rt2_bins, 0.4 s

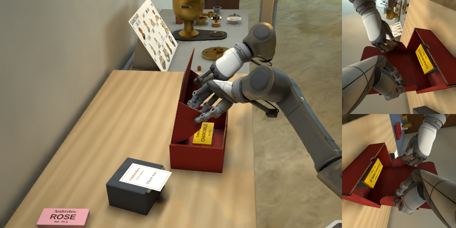R 655 -82 947, 72 -20 -66, 33 94 8, 0, tips 16 36 133, 23 49 133, 4 52 135, -11 60 130. L 655 91 947, 72 19 -67, -33 94 -9, 0, tips 16 -36 133, 23 -48 133, 5 -52 136, -11 -60 130. Base. Camera 563 984 1493, 16 -84 -51, -99 -16 -4

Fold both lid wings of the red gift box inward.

0 111 124 108 119 66 143 255 127 128 129 128 128 128 128 127 128 128 128 128 110 132 108 137 65 114 255 127 128 128 127 129 127 128 128 128 128 128 128 128 128 128
